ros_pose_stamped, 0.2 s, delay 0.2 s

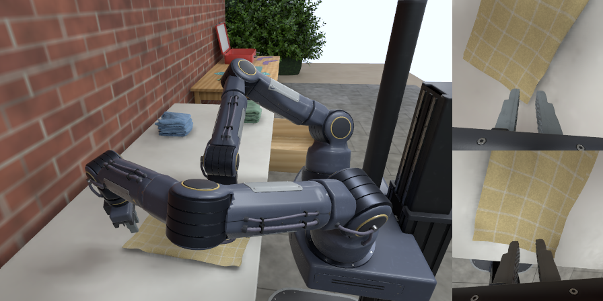R 351 104 909, 1 -22 -98, 35 -91 21, 20. L 602 163 909, 1 -27 -96, -35 90 -26, 20. Base. Camera 214 729 1457, 19 -87 -46, -98 -19 -3
right_pose: {position: {x: 0.3513, y: 0.1037, z: 0.9086}, orientation: {x: 0.978, y: 0.177, z: -0.013, w: 0.109}}
right_gripper: {position: 0.0200}
left_pose: {position: {x: 0.6018, y: 0.1630, z: 0.9089}, orientation: {x: 0.175, y: -0.975, z: 0.137, w: 0.018}}
left_gripper: {position: 0.0200}
base: {forward: 0.0000, left: 0.0000, turn_left: 0.000}

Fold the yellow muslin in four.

right_pose: {position: {x: 0.3700, y: 0.0671, z: 0.9208}, orientation: {x: 0.948, y: 0.313, z: -0.010, w: 0.063}}
left_pose: {position: {x: 0.5832, y: 0.1558, z: 0.9214}, orientation: {x: 0.298, y: -0.949, z: 0.102, w: 0.023}}
base: {forward: 0.0002, left: 0.0002, turn_left: 0.000}
